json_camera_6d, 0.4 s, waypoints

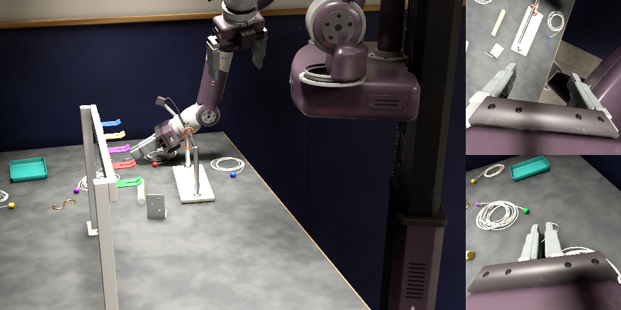R -264 -6 1739, -87 50 5, -14 -35 93, 12. L 6 -188 1349, -5 69 72, 89 -29 34, 94. Base. Camera 1532, -1 -94 -35
{"right": {"position": [-0.264, -0.006, 1.739], "rotation": [-0.479, -0.797, -0.368, -0.140, -0.345, 0.928], "gripper": 0.012}, "left": {"position": [0.006, -0.188, 1.349], "rotation": [-0.446, -0.660, 0.604, 0.893, -0.291, 0.342], "gripper": 0.094}, "base": [0.000, 0.000, 0.000]}

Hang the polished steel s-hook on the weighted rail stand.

{"right": {"position": [-0.270, 0.009, 1.742], "rotation": [-0.478, -0.797, -0.369, -0.138, -0.347, 0.928], "gripper": 0.012}, "left": {"position": [0.007, -0.188, 1.348], "rotation": [-0.446, -0.660, 0.604, 0.894, -0.291, 0.342], "gripper": 0.094}, "base": [0.000, 0.000, 0.000]}
